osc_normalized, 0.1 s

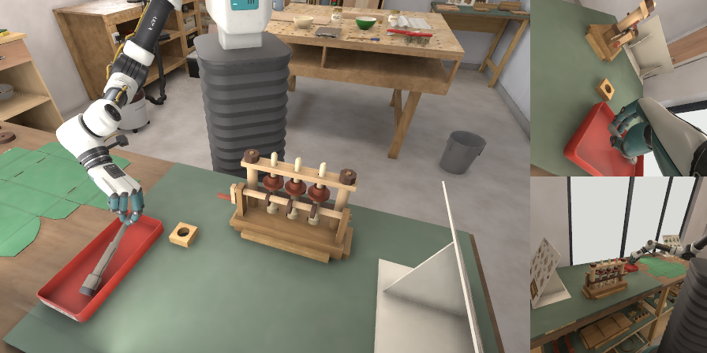R 511 -415 83, 36 -17 -92, 59 81 8, 8, tips 15 35 124, 24 58 125, 6 58 124, -10 43 56, -22 42 51. Base. Camera 1046 -224 607, -73 22 -65, 28 96 1

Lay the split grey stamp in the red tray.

[-0.002, -0.004, -0.057, -0.025, -0.018, 0.001, 1.00, 0.000, 0.000, 0.000, 0.000, 0.000, 0.000, 0.000, 0.000, 0.000, 0.000, 0.000, 0.000, 0.000, 0.000, 0.000, 0.000, 0.000, 0.000]
